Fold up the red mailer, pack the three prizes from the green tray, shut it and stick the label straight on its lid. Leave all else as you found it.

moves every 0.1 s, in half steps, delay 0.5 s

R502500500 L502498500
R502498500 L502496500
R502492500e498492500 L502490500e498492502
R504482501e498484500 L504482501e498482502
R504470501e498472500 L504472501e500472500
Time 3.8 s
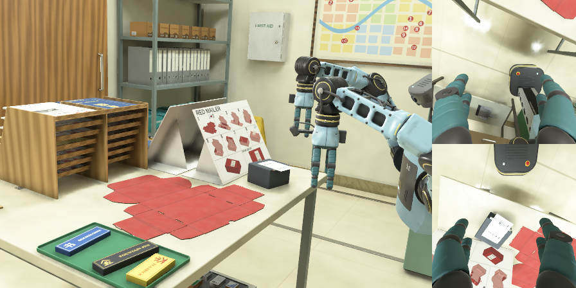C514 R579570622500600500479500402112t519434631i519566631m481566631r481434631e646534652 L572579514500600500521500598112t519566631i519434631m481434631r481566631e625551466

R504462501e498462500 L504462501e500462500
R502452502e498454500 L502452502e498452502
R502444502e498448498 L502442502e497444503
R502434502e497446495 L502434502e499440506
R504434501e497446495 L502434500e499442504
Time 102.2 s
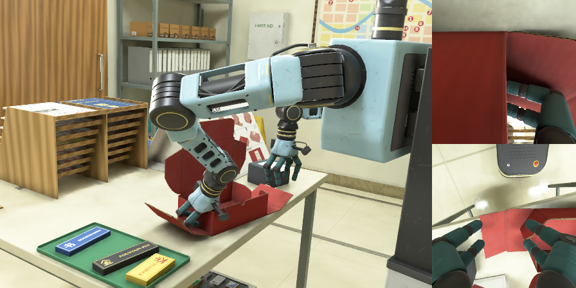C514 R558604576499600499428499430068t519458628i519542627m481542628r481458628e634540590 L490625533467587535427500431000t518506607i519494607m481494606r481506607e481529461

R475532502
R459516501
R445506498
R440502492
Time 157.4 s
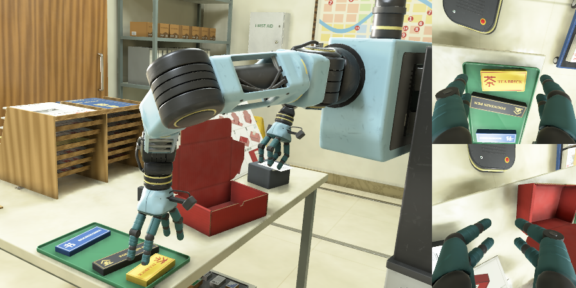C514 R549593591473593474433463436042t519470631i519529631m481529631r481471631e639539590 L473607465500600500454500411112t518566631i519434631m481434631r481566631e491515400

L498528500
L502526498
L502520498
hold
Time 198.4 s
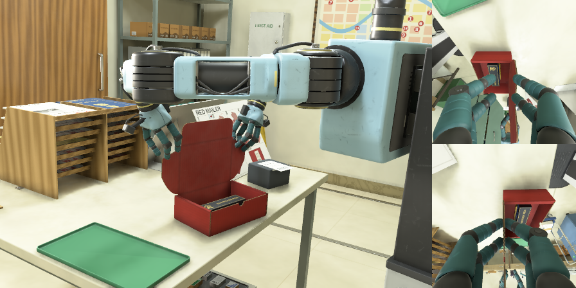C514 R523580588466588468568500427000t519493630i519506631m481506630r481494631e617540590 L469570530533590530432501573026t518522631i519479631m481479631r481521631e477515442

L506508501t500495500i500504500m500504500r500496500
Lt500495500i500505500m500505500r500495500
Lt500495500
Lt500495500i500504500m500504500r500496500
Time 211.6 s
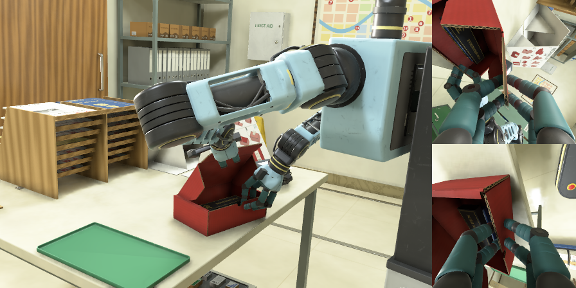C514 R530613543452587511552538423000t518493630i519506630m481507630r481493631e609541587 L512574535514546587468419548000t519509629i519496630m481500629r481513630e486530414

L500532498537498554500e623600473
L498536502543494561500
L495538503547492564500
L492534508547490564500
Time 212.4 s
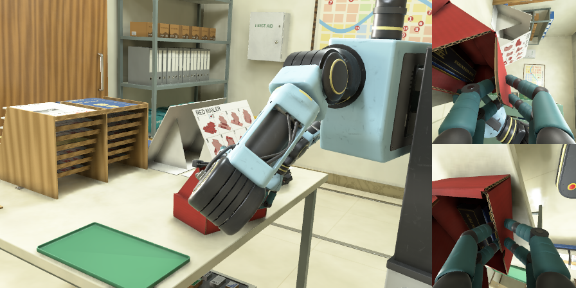C514 R530613543452587511551538423000t518493630i519507630m481506630r481493631e609541587 L513581533502516599512402515000t519508629i519495631m481500629r481513630e515560404

L477510530542486549500
L486498517514492518500e474504533
L500486498482498481500i500531478m500524483e458470478
L512474484454504450500e451444437
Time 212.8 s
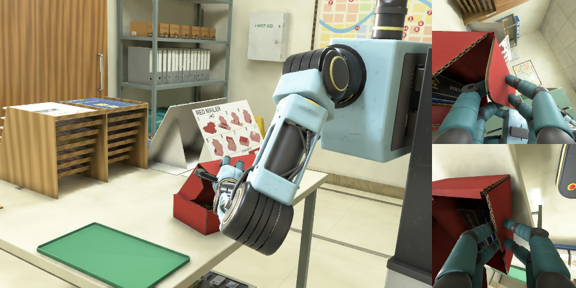C514 R530613543452587511551538423000t518493630i519506630m481506630r481493631e609541587 L511585535498492600541409493000t519508629i519495631m481500629r481513629e521566408

L519470478441506435500t500489495i500527482m500522486r500476488e471444428
L519468478443508434500t500495498i500512494m500510495r500490496e502464439
L519468482450508439500t500500499i500499500m500499500r500501500
L513470487459506447500t500502500i500496500m500497500r500503500
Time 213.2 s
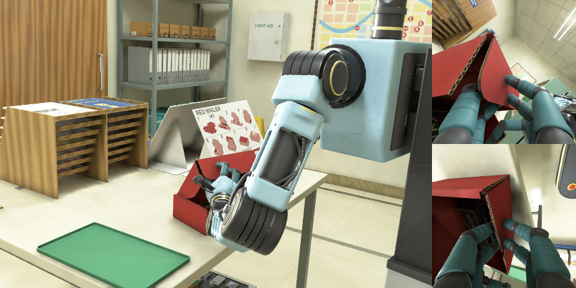C514 R530613543452587511552538423000t518493630i519506630m481506630r481493631e609541587 L508586539498470595562425478000t519508629i519495631m481499630r481512629e517569417

L509472490465504457500t500499500i500499500m500500499r500500499
L498478475471502465500t500501500i500498500m500499499r500501500
Rm500475485r500530479 L484486453478500470500t500507501i500490500m500490500r500507501
L469492429486500478500t500516501i500483500m500477500r500514502
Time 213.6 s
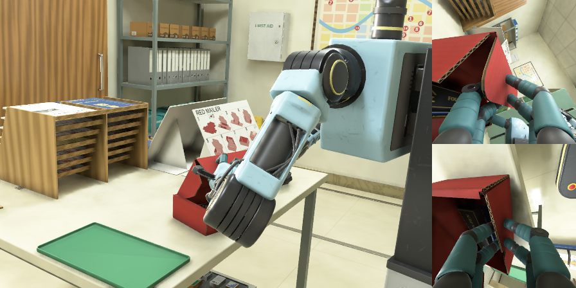C514 R530613543452587511552538423000t518493630i519506630m481506630r481493631e609541587 L510583536497502600532405503000t519509629i519495631m481498630r481512629e515562407

L460496415t500509502i500492500m500486501r500506502
L445500416495498495500t500510501i500489500m500486501r500510501
L427502424492494498500t500504500r500504500
L416500444486490497500t500503500r500503500
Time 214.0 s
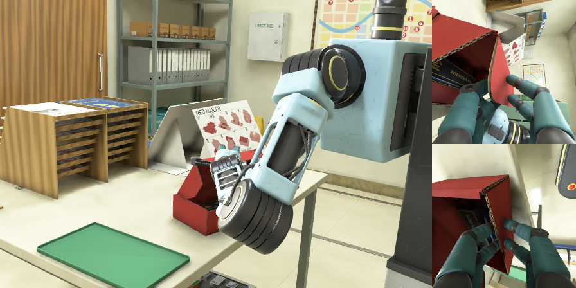C514 R530613543452587511552538423000t518493630i519506630m481506630r481493631e609541587 L511579533502522598508403522003t519511629i519492631m481495630r481514629e519562403

L421498468482488496500i500497500
L431496486481488496500e473442508
L440496494481488494500e482466508
L451496497484490496500e485472511
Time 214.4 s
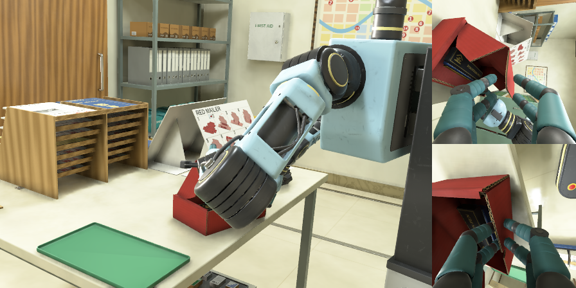C514 R530613543452587511552538423000t518493630i519506630m481506630r481493631e609541587 L504578520504527596501404527030t519525631i519478631m481477631r481525631e502536395

Re498498500 Le495488505
hold
Re498500498 L498500498e503506497
Re498502500 Le505510495
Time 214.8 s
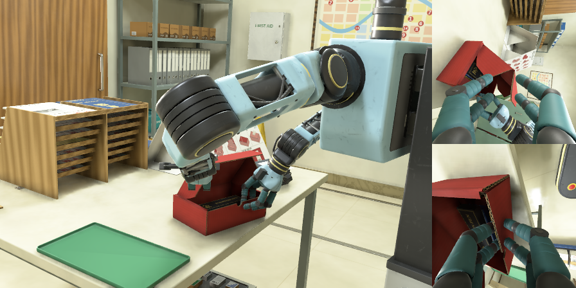C514 R530613543452587511552538423000t518493630i519506630m481506630r481493631e609541587 L493579515500535594497406535036t519526631i519474631m481474631r481527631e496523396

Re498502500 Le506512493
Le508516494
L502494502498496500500t500504500i500496500m500496500r500503500
Re500504500 L497492505493494496500e497500503
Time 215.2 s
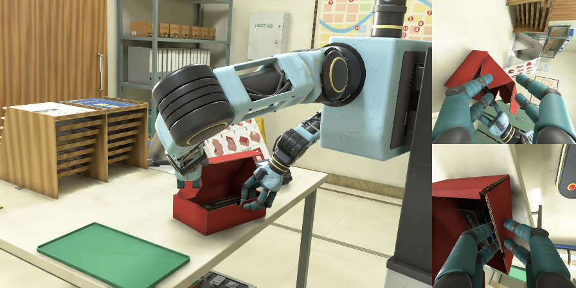C514 R530613543452587511552538423000t518493630i519506630m481506630r481493631e609540587 L486579515497541591493409540036t519526631i519474631m481474631r481527631e494520397

L492488508485490494500e490490508
L490488508479488493500e490494506
L488480506473486494500
Rr500531478 L495482505467486490500
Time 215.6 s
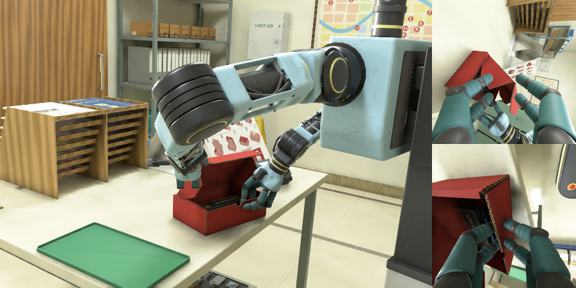C514 R530613543452587511552538423000t518493630i519506630m481506630r481493631e609540587 L486578515497541591493409541037t519527631i519473631m481473631r481527631e494520397

L503486505466490488500
L507488506470492487500
L500486510474490488500t500502500i500497500m500497500r500503500
L499472522458476484500
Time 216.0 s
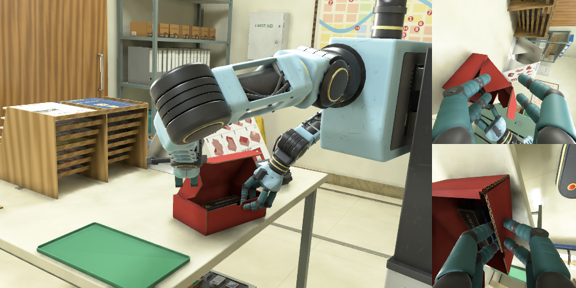C514 R530613543452587511552538423000t518493630i519506630m481506630r481493631e609541587 L483577516491544589489410543043t519530631i519470631m481470631r481530631e493519398

L502454535437462477500m500498500
L523440544418450471500
L546436550411448467500t500502500i500499500m500499500r500502500
L575448556420454473500i500499500r500501500
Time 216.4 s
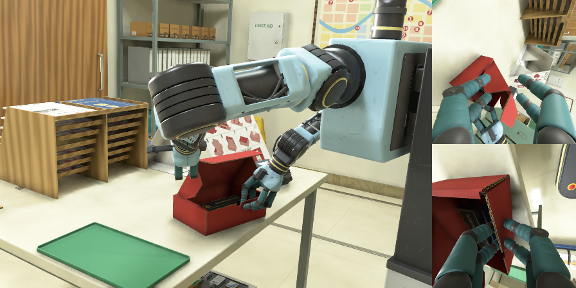C514 R530613543452587511552538423000t518493630i519506630m481506630r481493631e609541587 L482575517489560580480420557044t519530631i519470631m481470631r481530631e492520400

L594464565435462481500e484516732
L606486574451472489500m500499500e500482697
L610502576465480492500e510458664
L585508558479488495500e511460613
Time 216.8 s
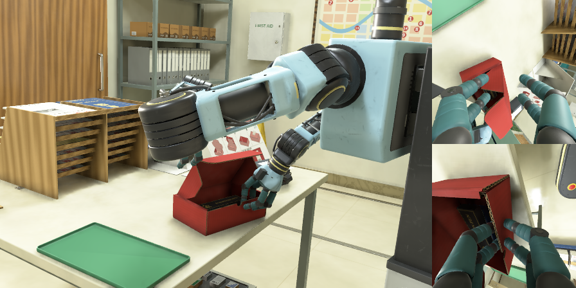C514 R530613543452587511552538423000t518493630i519506630m481506630r481493631e609541587 L483569522485583554458446573048t519532631i519468631m481468631r481533631e486530412

L550506534e508474561
hold
hold
hold
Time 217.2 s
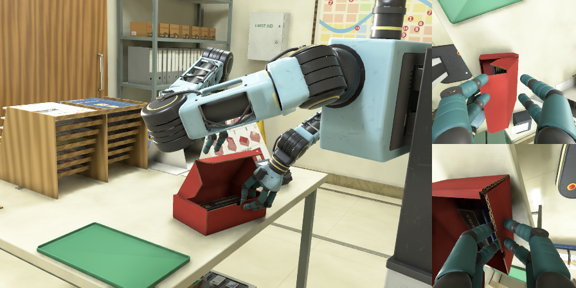C514 R530613543452587511552538423000t518493630i519506630m481506630r481493631e609541587 L500565533490598515437482575051t519534631i519467631m481467631r481533631e482534456

hold
hold
hold
L500500498
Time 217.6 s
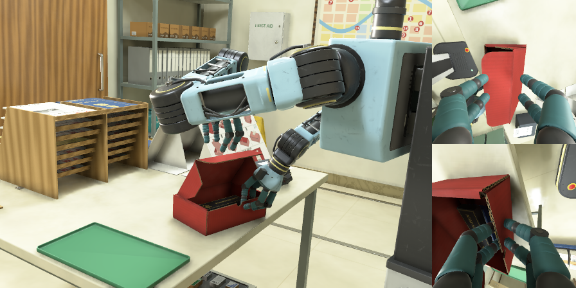C514 R530613543452587511552538423000t518493630i519506630m481506630r481493631e609541587 L506566538491599510434486574051t519534631i519467631m481467631r481533631e483531464

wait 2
L495516505
L490534508
L493548505500502500500
L503552497
L509552490
L511552488
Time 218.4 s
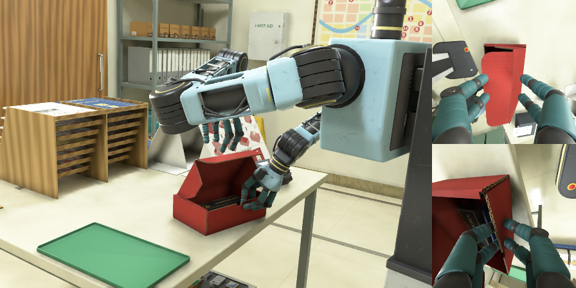C514 R530613543452587511552538423000t518493630i519506630m481506630r481493631e609541587 L506566538491599511434486574051t519534631i519467631m481467631r481533631e483531464

L508552492
L503548497503500503500t500499500i500501500m500501500r500499500
L500538500512500511500t500496500i500507499m500507499r500493500
Rm500475486r500532477 L500526500520500519500t500491499i500514498m500514498r500486498
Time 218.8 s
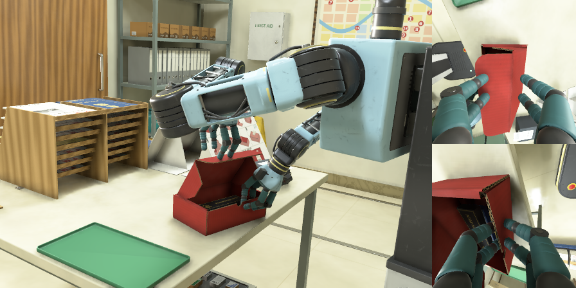C514 R530613543452587511552538423000t518493630i519506630m481506630r481493631e609541587 L505573538491599510435486575050t519534631i519467631m481467631r481533631e483534462

L500516500526500522500t500485497i500523494m500523494r500478495
L500514502522500519500t500501500i500499500m500499500r500502500
L491518510509500506500i500493501m500493501
L483524519495500495500t500506502i500492503m500492503r500506502
